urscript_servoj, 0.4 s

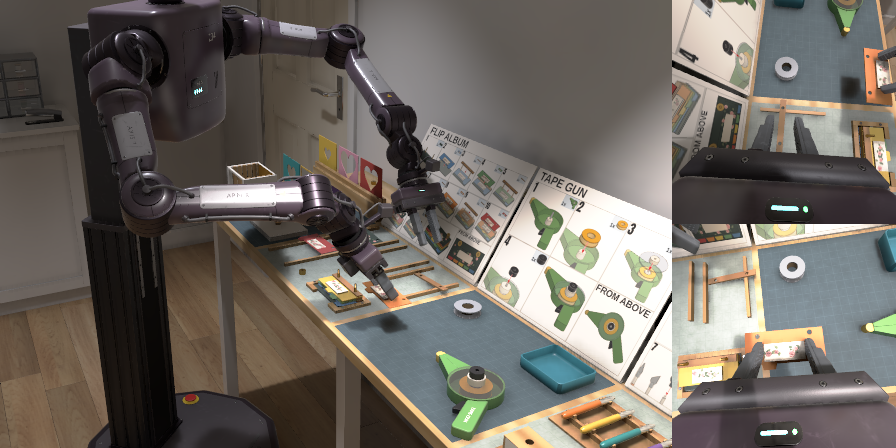R joints 33 37 -44 87 -53 -30 -123, 574 -124 88, 40 36 -85, 67 -74 0, 59. L joints 83 35 -113 81 -26 -2 -90, 624 91 110, 41 -41 -81, -71 -70 0, 28. Torso joints 819. Camera 899 -1435 771, -29 88 -38, 95 31 0
servoj([0.5820, 0.6417, -0.7667, 1.5176, -0.9324, -0.5215, -2.1427]) # right
rq_move(118) # right
servoj([1.4403, 0.6153, -1.9762, 1.4176, -0.4581, -0.0434, -1.5738]) # left
rq_move(190) # left
set_torso([0.819])

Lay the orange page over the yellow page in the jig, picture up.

servoj([0.4287, 0.6802, -0.7926, 1.7950, -0.8840, -0.6669, -2.0493]) # right
rq_move(124) # right
servoj([1.4388, 0.6133, -1.9765, 1.4144, -0.4573, -0.0427, -1.5743]) # left
